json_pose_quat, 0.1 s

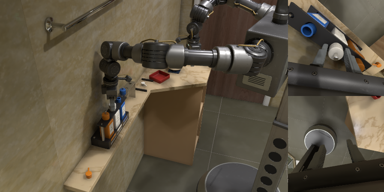R 467 -29 1012, 0 0 -100, 69 -72 0, 52. L 586 523 963, 0 0 -100, -70 72 0, 41. Base. Camera -192 1318 1743, 50 -67 -55, -80 -60 0
{"right": {"position": [0.467, -0.029, 1.012], "rotation": [0.001, -0.929, -0.371, 0.000], "gripper": 0.052}, "left": {"position": [0.586, 0.523, 0.963], "rotation": [0.000, 0.377, -0.926, -0.002], "gripper": 0.041}, "base": [0.000, 0.000, 0.000]}

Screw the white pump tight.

{"left": {"rotation": [0.000, 0.372, -0.928, -0.002]}}
